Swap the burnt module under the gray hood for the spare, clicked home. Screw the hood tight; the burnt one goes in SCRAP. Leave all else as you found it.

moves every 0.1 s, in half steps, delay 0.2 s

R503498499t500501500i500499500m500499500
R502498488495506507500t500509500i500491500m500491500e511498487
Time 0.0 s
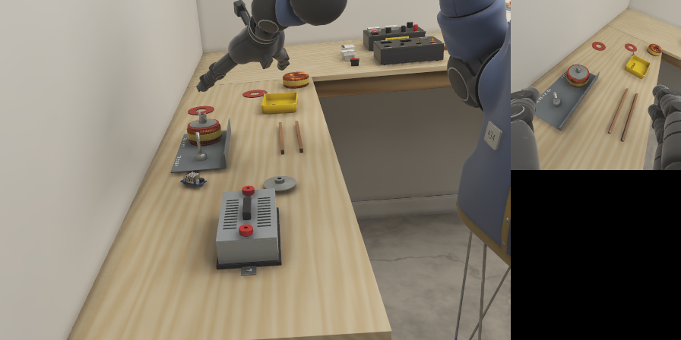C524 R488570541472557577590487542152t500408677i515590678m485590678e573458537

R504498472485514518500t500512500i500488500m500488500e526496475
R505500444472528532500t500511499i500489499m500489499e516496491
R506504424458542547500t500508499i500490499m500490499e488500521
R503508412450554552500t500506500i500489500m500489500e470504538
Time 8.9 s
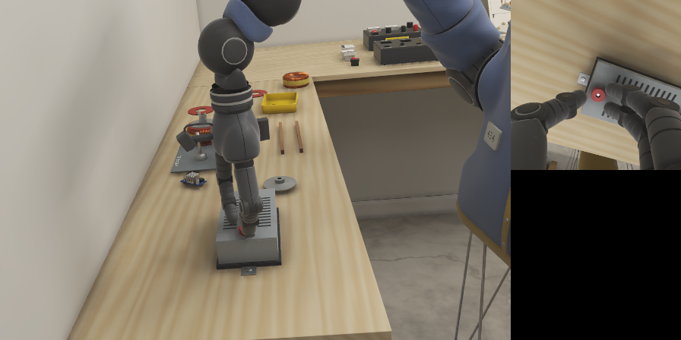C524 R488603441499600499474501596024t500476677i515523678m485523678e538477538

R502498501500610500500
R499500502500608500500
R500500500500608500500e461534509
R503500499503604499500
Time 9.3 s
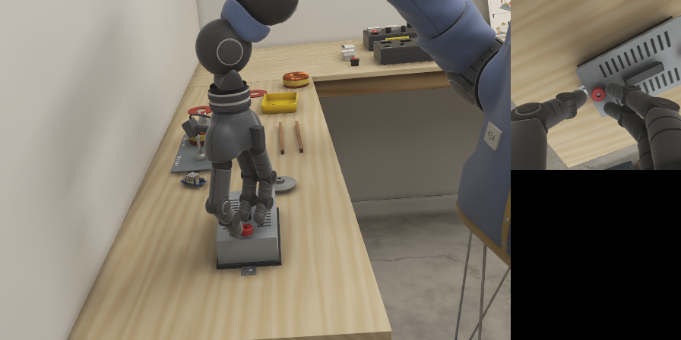C524 R487602441500600499559501581024t500476677i515523678m485523678e529484542

R504498499503602499500
R504500501500600500500e467534510
R501498503500594500500e482520509
R503498503500592500500
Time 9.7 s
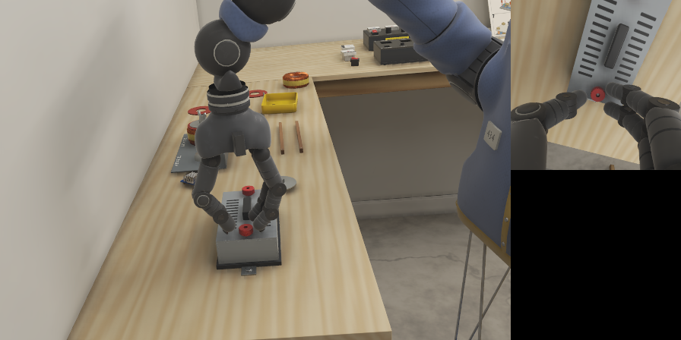C524 R487603441500600500599500517024t500476677i515523678m485523678e521491545

R504498499500598500500e477524505
R504500499501602498500
R504498499501602498500
R504498499502600501500e473532503
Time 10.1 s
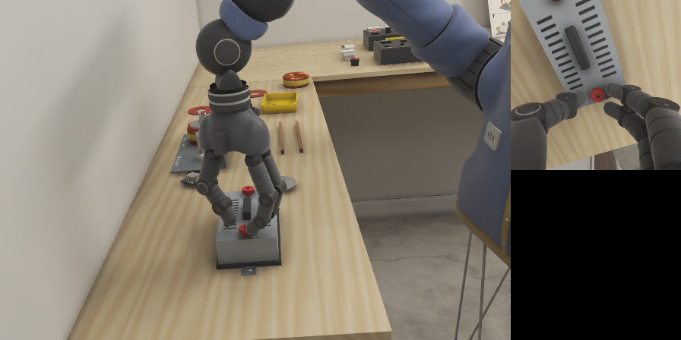C524 R487603442499600499591500458024t500476677i515523678m485523678e517495548

R504498499502600501500
R507500498500600500500e478528503
R507502498500600500500
R507504498501602498500
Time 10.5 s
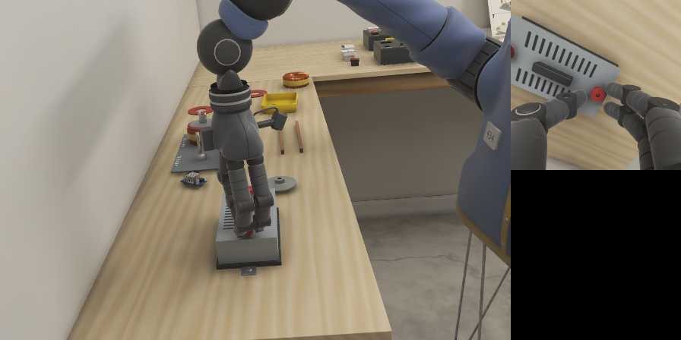C524 R488603442499600499529499404024t500476677i515523678m485523678e511501549

R505506498501600498500e477534498
R503506497500598500500
R505504498502596501500t500505500i500495500m500495500e492512497
R506502496500584500500e515478493
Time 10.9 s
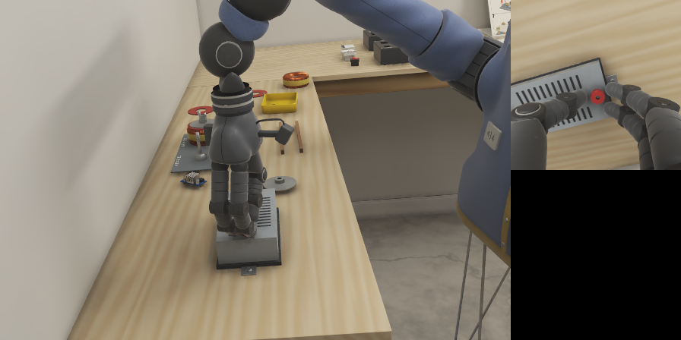C524 R488604442500600499458499409024t500476677i515523678m485523678e507508550

R505500498500562500500t500505500i500495500m500495500e526462492
R505498498500532500500t500505500i500494500m500495500
Rt500505500i500495500m500499500
Rt500505500i500494500
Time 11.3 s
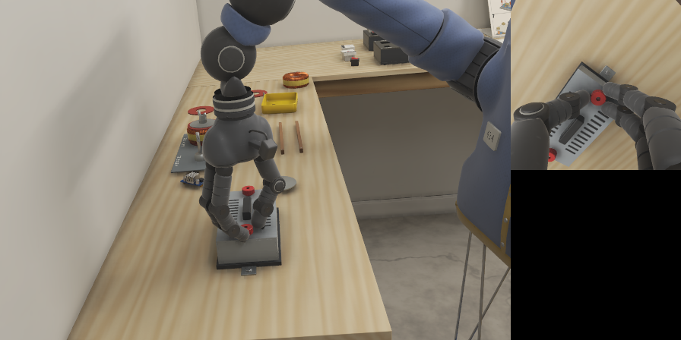C524 R489605442499600499414499449015t500481677i515518678m485519678e509505549

Rt500502499i500499499m500497499
R503498499500486500500t500505497i500497498m500494498e514482496
R500498500500460500500t500509496i500494497m500491497e532460492
R500496500499432502500
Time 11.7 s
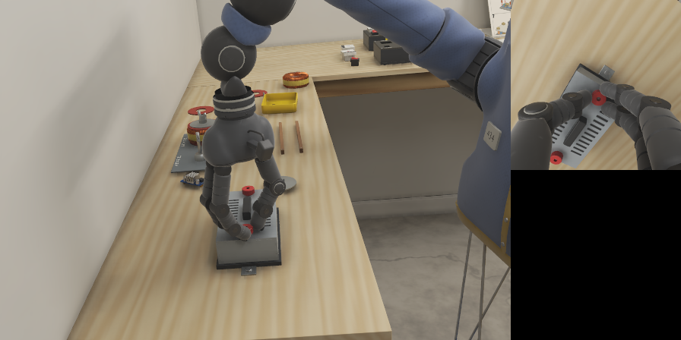C524 R489605442500600499412499452011t500483677i515515679m485519679e509504549

R499496502499414502500t500508497m500493498e525470494
R497498501500406500500t500509496
R498496499500406500500t500510496i500494498m500492497
R498496499500408500500
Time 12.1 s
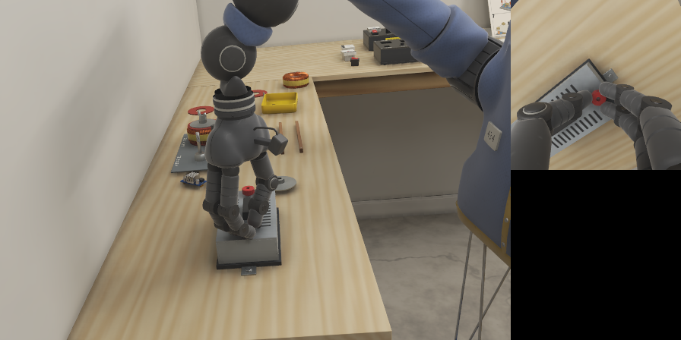C524 R489605442499600499441499420009t500484676i515514678m485517678e516496548

R498498499499406502500
R497496497499400502500
R497496497499398502500
R498496495500396500500e529474483
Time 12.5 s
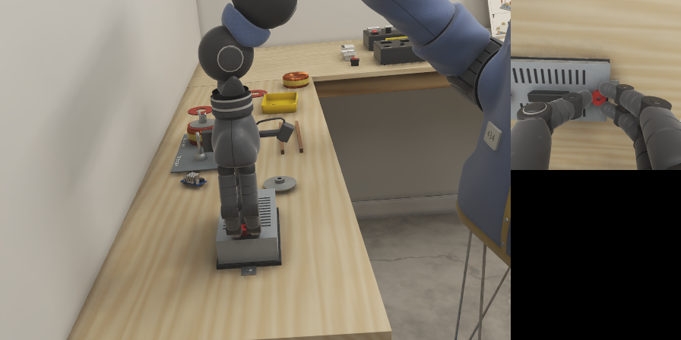C524 R488605442500600499505499400009t500484676i515514678m485516678e520492546

R498496495500396500500
R498496493500396500500e535470478
R500496494497394501500
R500496494497390501500e538470477
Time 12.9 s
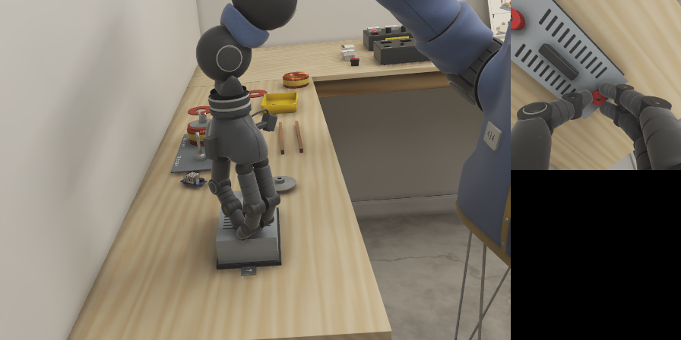C524 R487605442500600500565500424009t500484676i515514678m485516678e526486543

R500496494499390502500
R503494492499388502500
R503496492500388500500e540476470
R505496493500388500500e545474467
